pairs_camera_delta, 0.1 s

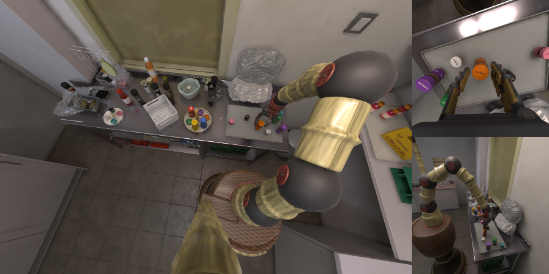R 377 -94 934, 0 37 93, -93 -34 13, 55. Base. Camera 928, 0 -36 -93

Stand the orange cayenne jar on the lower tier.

position x=+1 y=-1 z=+0 grip=-21
